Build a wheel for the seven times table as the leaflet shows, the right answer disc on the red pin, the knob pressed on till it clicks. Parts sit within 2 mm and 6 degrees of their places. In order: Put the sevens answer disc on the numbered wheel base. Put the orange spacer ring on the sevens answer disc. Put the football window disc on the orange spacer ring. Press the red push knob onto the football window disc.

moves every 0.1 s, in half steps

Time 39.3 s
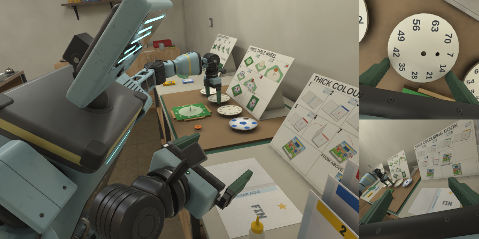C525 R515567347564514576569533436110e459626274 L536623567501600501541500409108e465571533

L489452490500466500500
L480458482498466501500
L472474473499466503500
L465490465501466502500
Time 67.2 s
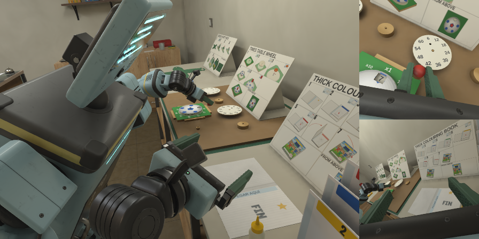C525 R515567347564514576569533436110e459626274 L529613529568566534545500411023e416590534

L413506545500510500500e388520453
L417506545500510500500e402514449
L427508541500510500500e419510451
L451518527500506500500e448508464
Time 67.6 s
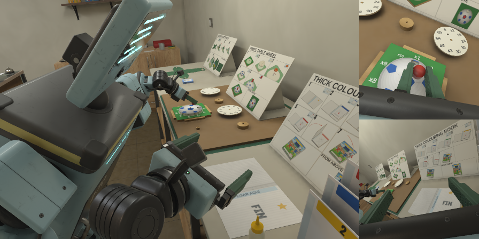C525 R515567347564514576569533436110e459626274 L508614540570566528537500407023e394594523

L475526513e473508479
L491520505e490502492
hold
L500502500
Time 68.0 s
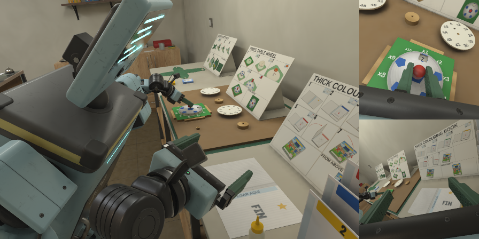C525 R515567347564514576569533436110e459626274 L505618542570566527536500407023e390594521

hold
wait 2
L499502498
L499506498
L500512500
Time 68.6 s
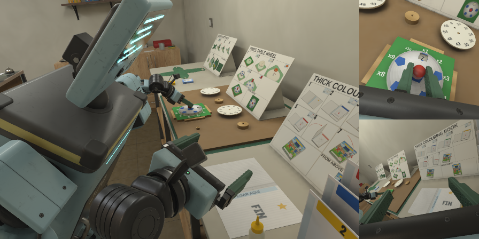C525 R515567347564514576569533436110e459626274 L505618542570566527536500407023e390595520

L501516502
L500514500
L500508500
hold
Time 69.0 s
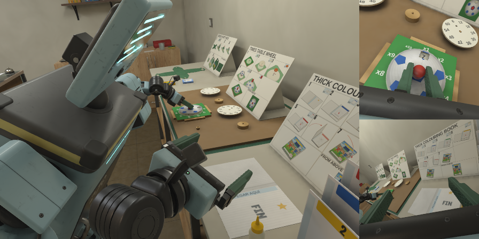C525 R515567347564514576569533436110e459626274 L505620542571565528536500407023e390596520

hold
L500508500
L500512500
L500516500
L500518500
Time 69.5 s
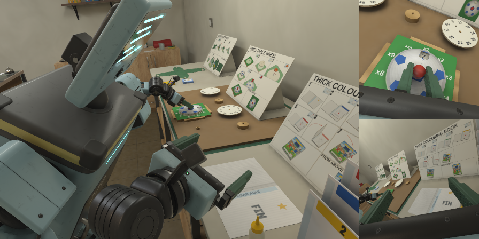C525 R515567347564514576569533436110e459626274 L505621542571564528536500407023e389596520

L500518500
hold
L501512502
L501506502
L500500500
L500494500
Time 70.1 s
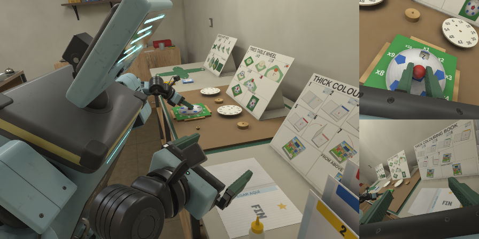C525 R515567347564514576569533436110e459626274 L505621542571565527536500407023e390596520

L500492500
hold
hold
hold
L502502499
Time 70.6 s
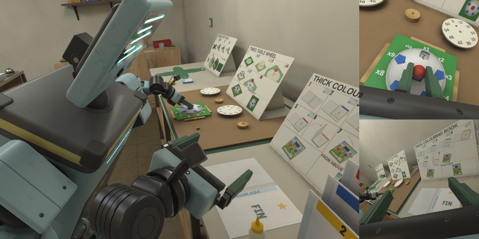C525 R515567347564514576569533436110e459626274 L505620542570566527536500407023e390596520

L502504499
L500504500
L500500500500500500521
L500500500
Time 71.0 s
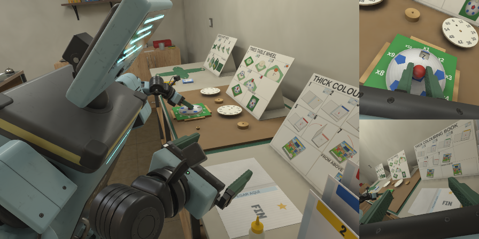C525 R515567347564514576569533436110e459626274 L505621542570566527536500407028e390596520

hold
hold
L500496500
L500476500
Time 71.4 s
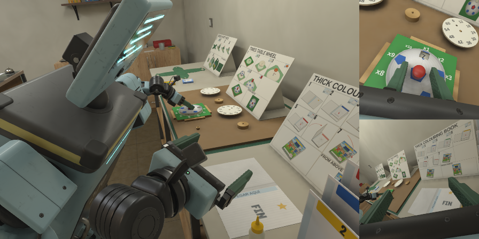C525 R515567347564514576569533436110e459626274 L505620542570566527536500407044e390596520

L497454499500502500540e501480506
L492436498500502500540e499476505
L487424494500500500540e503478505
L478420490500500500540e496480500
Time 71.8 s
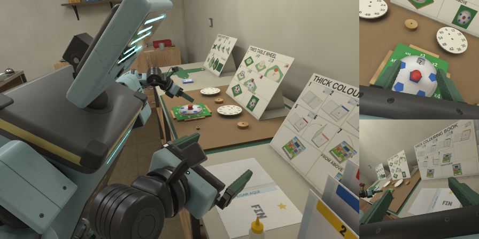C525 R515567347564514576569533436110e459626274 L504609541570566527536500407069e390592521

L471426490500500500533
L473442490
L481460492
L491480496
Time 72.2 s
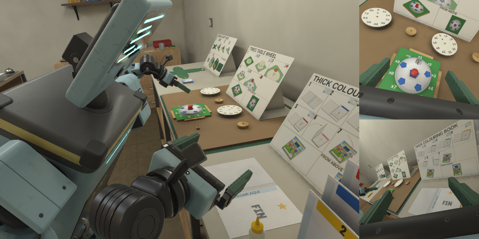C525 R515567347564514576569533436110e459626274 L499595539570566527536500407109e389589521

hold
hold
hold
hold
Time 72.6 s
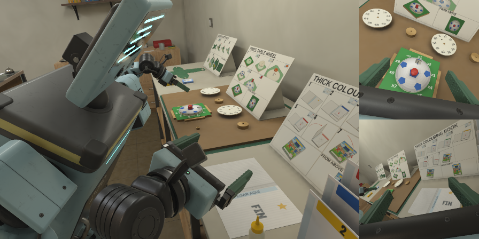C525 R515567347564514576569533436110e459626274 L498593539570566527536500407109e388589521

hold
hold
hold
hold
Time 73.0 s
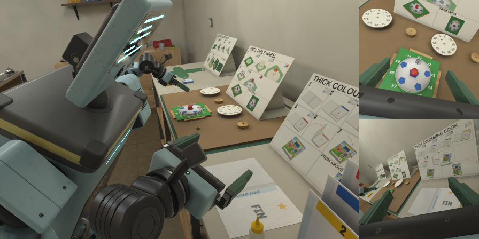C525 R515567347564514576569533436110e459626274 L498593539570566527536500407109e388589521

done
